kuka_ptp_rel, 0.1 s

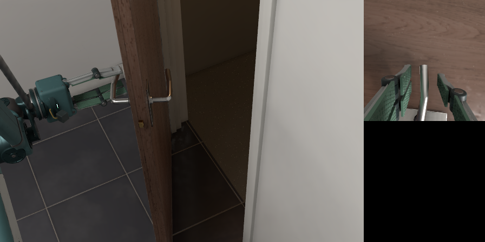R joints -38 52 150 -88 86 -5, 895 285 1021, 67 -74 -4, 9 3 100, 53. Torso joints 192. Camera -19 -280 2034, 61 25 -75, 32 -95 -5

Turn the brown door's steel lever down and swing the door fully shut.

GRIP(12.9)
